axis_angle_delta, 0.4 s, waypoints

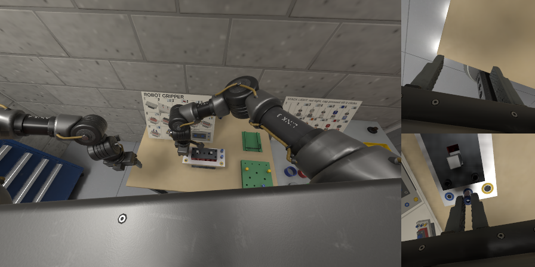R 416 55 99, 0 0 -100, -99 15 0, 11. L 336 317 151, 0 0 -100, 0 -100 0, 76. Base. Camera 118 -4 794, 51 -3 -86, -6 -100 0

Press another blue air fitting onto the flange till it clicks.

right position: 0.0 0.0 -0.6; rotation: 0.66 -0.73 0.18 0.1; gripper: 0.0
left position: 0.0 0.0 0.0
base: 0.0 0.0 0.0
